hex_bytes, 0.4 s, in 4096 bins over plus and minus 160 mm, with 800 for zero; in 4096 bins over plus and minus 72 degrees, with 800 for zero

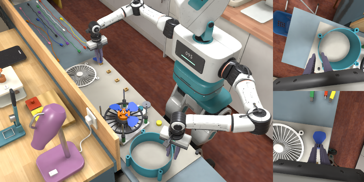R -239 1232 1466, 5 100 -2, 82 -3 58, 12. L 174 1153 691, 0 100 0, -89 0 45, 26. Base. Camera 1272, 0 72 69, 100 -1 0

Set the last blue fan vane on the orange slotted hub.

7447DD5A080C7FD75AFFA800800800800800800CCA800800800
